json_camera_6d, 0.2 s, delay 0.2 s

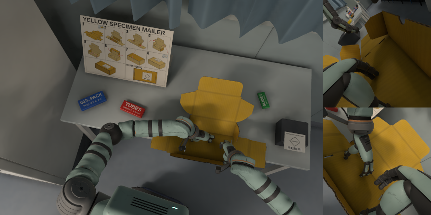R 259 198 1168, -5 45 89, -3 -89 45, 55, tips 12 6 105, 18 73 105, 3 73 105. L 181 153 1283, 0 35 94, -100 0 0, 68, tips 12 0 105, 17 -80 106, 3 -81 105. Base. Camera 2070, 0 -35 -94
{"right": {"position": [0.259, 0.198, 1.168], "rotation": [-0.998, 0.005, -0.056, -0.030, -0.893, 0.450], "gripper": 0.055, "thumb": [0.012, 0.006, 0.105], "index": [0.018, 0.073, 0.105], "middle": [0.003, 0.073, 0.105]}, "left": {"position": [0.181, 0.153, 1.283], "rotation": [-0.006, 0.938, -0.347, -1.000, -0.004, 0.005], "gripper": 0.068, "thumb": [0.012, 0.000, 0.105], "index": [0.017, -0.080, 0.106], "middle": [0.003, -0.081, 0.105]}, "base": [0.000, 0.000, 0.000]}

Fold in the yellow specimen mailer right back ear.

{"right": {"position": [0.240, 0.220, 1.186], "rotation": [-0.999, 0.029, -0.016, -0.033, -0.877, 0.479], "gripper": 0.069, "thumb": [0.012, -0.002, 0.105], "index": [0.018, 0.080, 0.105], "middle": [0.003, 0.080, 0.105]}, "left": {"position": [0.179, 0.156, 1.291], "rotation": [-0.005, 0.937, -0.350, -1.000, -0.006, -0.002], "gripper": 0.069, "thumb": [0.013, 0.001, 0.105], "index": [0.017, -0.079, 0.106], "middle": [0.003, -0.080, 0.105]}, "base": [0.000, 0.000, 0.000]}
